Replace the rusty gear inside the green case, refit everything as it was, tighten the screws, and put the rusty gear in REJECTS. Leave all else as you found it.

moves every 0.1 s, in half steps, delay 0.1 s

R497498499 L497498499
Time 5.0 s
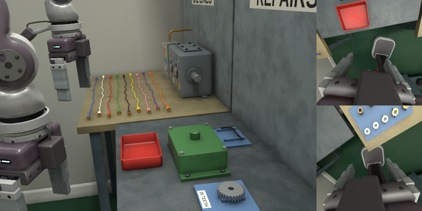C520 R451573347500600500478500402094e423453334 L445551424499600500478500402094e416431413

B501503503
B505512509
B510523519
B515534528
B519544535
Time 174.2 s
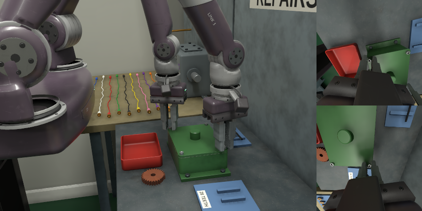C520 R535589420500600500583500556015e494478402 L501591454499600500600501495016e479466458

R497498499501382502500 L497498499500382500500
R497498499502388499500 L497498499499388498500
R497498499502400499500 L498498501499400498500
R497498499500438500500 L498498501500438500500
hold
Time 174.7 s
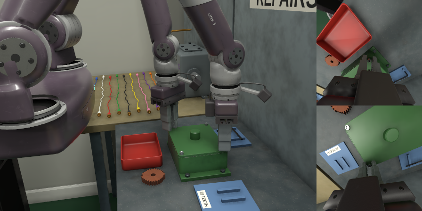C520 R534589420500600500499500600015e494477402 L501590454500600500559500581016e479466459

L499498498500498500500
R498500501500500500500
hold
R498498501500504500484 L498500501500504500484
R497498499500528500500 L498500501500526500500
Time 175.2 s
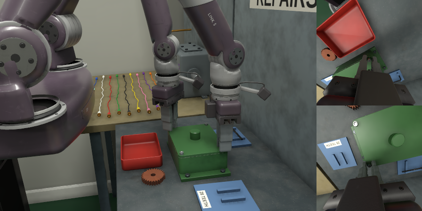C520 R534589420500600500495500600015e495478402 L501590454500600500556500583014e479466459

R499498498500556500500 L498500501500556500500
R498498501499586498500 L497500499500586500500
R497498499499606498500 L497500499500608500500
R497498499499618498500 L496500499500618500500
R497498499500620500500 L496500499500618500500
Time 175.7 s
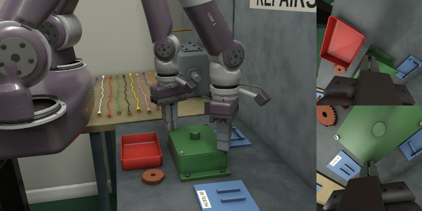C520 R534589420500600500561500579009e494477402 L501590454500600500596500527008e479466459

R497498499500620500500 L496500499500620500500
R497498499500618500500e497508497 L496500499500620500500e509496497
R497498499499618498500 L496500499500618500500
R497498499497620499500 L496500499500618500500
R497498499500618500500 L496500499500618500500
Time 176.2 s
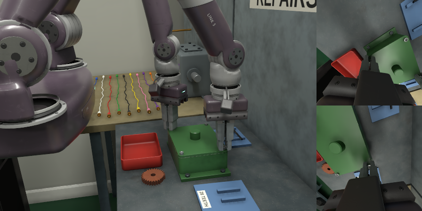C520 R535589420501600500598499479009e494478402 L501590454500600500566500425008e480466458

R497498499500618500500 L496500499502618499500
R497498499500620500500 L496500499502618499500
R497498499500618500500 L496500499500618500500
R497498499499618498500 L496500501501620502500
R497498499499620498500 L494500502503620501500
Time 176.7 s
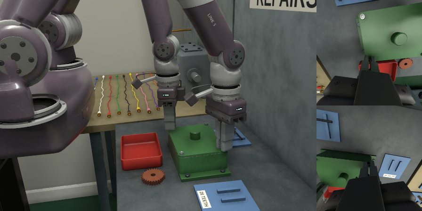C520 R535589420500600500524500403009e494478402 L501590454500600500462500408008e480466458

R497498499500620500500 L496500501502620499500
R497498499500620500500 L496500501500618500500
R497498499498618501500 L496500501500618500500
R497498499497620499500 L496500501502620499500
R497498499499620498500 L496500501502620499500
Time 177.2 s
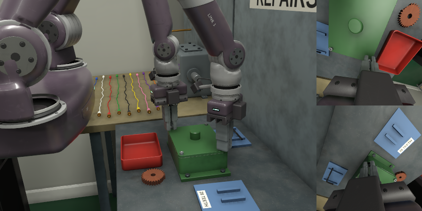C520 R535589420499600500423499436009e494478402 L501590453500600499400500494008e480466458

R497498499499618498500 L496500501502620499500
R497498499500620500500 L496500501500620500500
R497498499499618498500 L496500501500616500500
R497498499499612498500 L496500501502612499500
R498498501500596500510 L496500501502596499510
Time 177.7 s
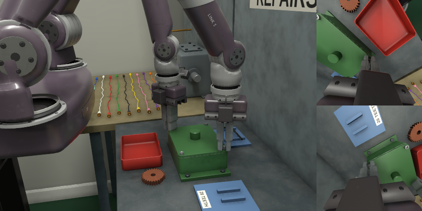C520 R535589420500600500408500540009e494478402 L501591454500600500450500587008e480466458

R498498501498534501507 L496498501500534500508
R498498501498466501500 L498498501500466500500
R498498501500418500500 L500498500500418500500
R497498499502392499500 L500498500500392500500
R499498498502382499500 L500498500500382500500
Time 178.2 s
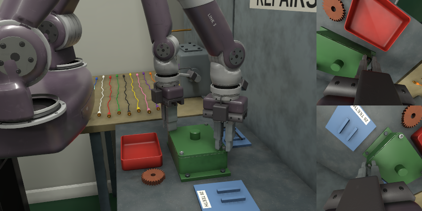C520 R534589420500600500404500529016e494478402 L501591454500600500440500580016e480466458

R499498498501382502500 L497498499500382500500
R498498501501380502500 L497500499500380500500
R498498501500382500500 L498500501500382500500
R498498501500382500500 L498498501500382500500
R497498499501380502500 L497498499500380500500
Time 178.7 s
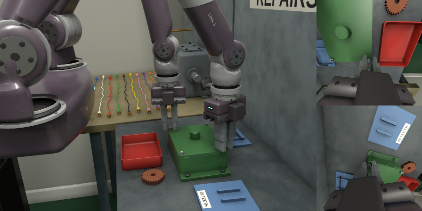C520 R535589420500600500432500427016e494478402 L501591454500600500402500482016e480466458

R497498499501382502500 L497498499500382500500
R499498498502382499500 L500498500500382500500
R498498501502380499500 L500498500500380500500
R498498501500382500500 L497498499500382500500
R498498501500380500500 L497498499500380500500
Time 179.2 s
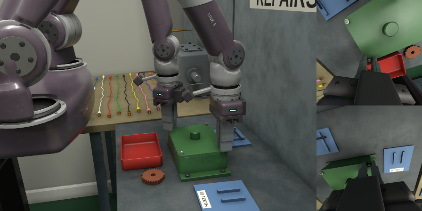C520 R535589420500600500536500407016e494478402 L501591454500600500474500404016e479466458

R497498499500382500500 L498498501500382500500
R497498499500382500500 L498498501500382500500
R498498501500380500500 L497498499500380500500
R498498501500382500500e497508499 L497498499499382498500e502500499
R497498499500380500500 L498500501499380498500
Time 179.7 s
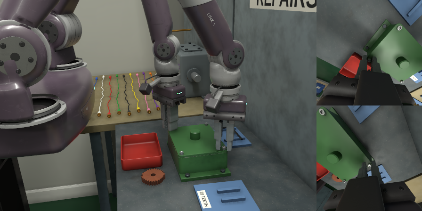C520 R535589420500600500600500491016e494478402 L501590454500600500575501433016e479466458

R497498499500380500500 L498500501500380500500
R497500499500380500500 L497498499498380501500
R498500501500382500500 L497498499500382500500
R498498501500382500500 L498498501500382500500
R498498501500388500500 L498498501500388500500
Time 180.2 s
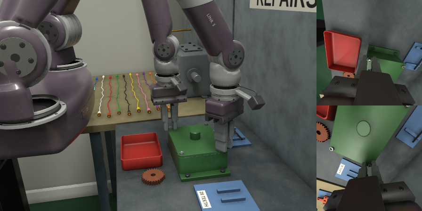C520 R534589420500600500551500586016e494478402 L501590454499600500592500538016e480466458

R497498499500404500484 L497498499500404500484
R499498498500466500500 L497498499500466500500
R500498500500534500500 L497498499500534500500
R500498500500582500500 L497498499500582500500
R500498500499608498500 L497498499500608500500
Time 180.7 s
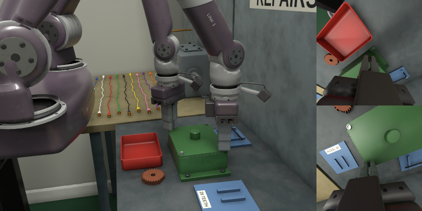C520 R534589420500600500523500597009e494478402 L501590454499600500577501564008e480466458

R499498498499618498500 L497498499499618498500
R499498498499622498500 L497498499500622500500
R499498498499620498500 L497498499502620499500
R499498498499618498500 L495498498500618500500
R499498498500620500500 L495498498500620500500
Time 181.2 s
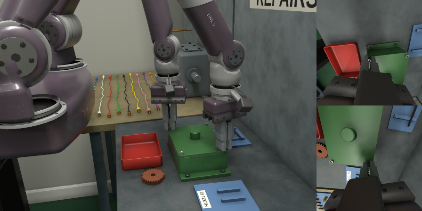C520 R535589420500600500597500523009e494478402 L501590454500600500592500461008e479466458

R497498499500618500500 L495498498500620500500
R497498499499618498500 L494498500501618502500
R497498499499620498500 L494498500501618502500
R497498499500618500500 L494498500503618501500
R497498499500620500500 L494498500502620499500
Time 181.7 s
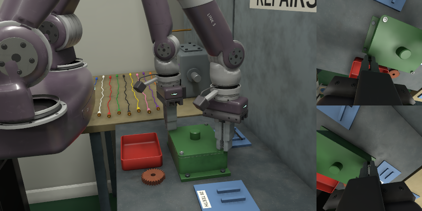C520 R535589420500600500563500423009e494478402 L502590454500600500505500400008e479466458

R497498499500618500500 L494498500501618502500
R497498499497618499500 L494498502501618502500
R497498499497620499500 L494498502503618501500
R496498499499620498500 L494498502502620499500
R496498499499618498500 L494498502500620500500
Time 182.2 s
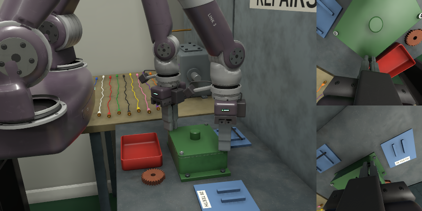C520 R535589420500600500458500409009e494478402 L501591453500600500413500451008e479466458

R496498499500620500500 L494498502500620500500
R496498499500620500500 L497498503502620499500
R498498501499620498500 L496498501502620499500
R498498501499620498500 L496500501502620499500
R498498501499618498500 L496500499500618500500
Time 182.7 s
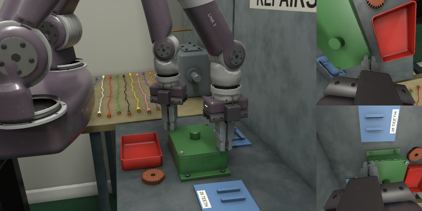C520 R535589420500600500400500497009e494478402 L501591454500600500418500557009e479466458

R497498499500614500500 L496500499500612500500
R497498499500600500500 L496500501500598500500
R498498501499562498500 L498498501500562500500
L498498501500524500500
hold
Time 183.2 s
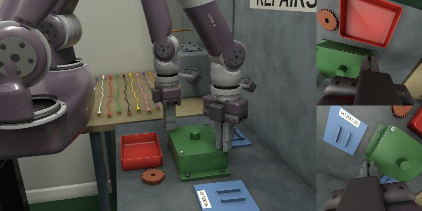C520 R534589420500600500429500571008e494478402 L501591454500600500485500599008e479466459

hold
R498498501500500500512 L498498501500500500511
hold
hold
hold
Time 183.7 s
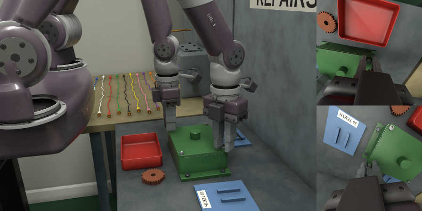C520 R534589420500600500429500571020e494478402 L501591454500600499485500599019e479466459

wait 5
R499498498
hold
hold
hold
R497496499e497500499 L498496501e508496497
R497484499e497490499 L498484501e508484497
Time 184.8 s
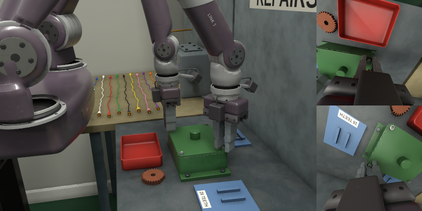C520 R535589420500600500429500571020e494478402 L501590454500600499485500599019e479466459

R498468501e500472500 L499470498e504470499
R498456501e500460500 L497456499e497460499
R497448499e497454499 L498448501e494452500
R497450499e499456498 L498450501e496454501
R498456501e502460499 L497456499e500460500
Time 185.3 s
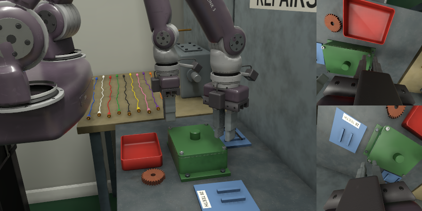C520 R535579420500600500429500571020e493468401 L501580454500600499485501599019e479455459

R498460501e503462501 L497460499e502462499
R498460501e502462499 L498460501e502462499
R497458499e500460500 L498458501e502460499
R497458499e502462499 L497460499e502462499
R497458499e502462499 L497460499e502462499
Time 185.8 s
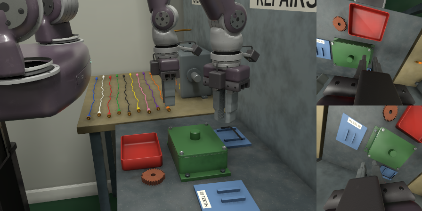C520 R535568420500600500429500571020e493456401 L501569454500600499485500599019e479444459

R498466501e504468501 L498466501e506468498
R498480501e507478502 L498480501e509478497
hold
hold
hold
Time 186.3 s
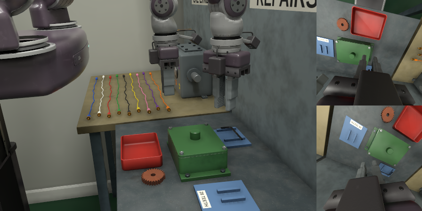C520 R535562420500600500429500571020e494452402 L501564454500600500485500599019e480439458

hold
hold
R496496495500498500510 L514504504500458500506
R497496491500496500500 L532510506500416500500
R495498487500494500500 L539512507500398500500
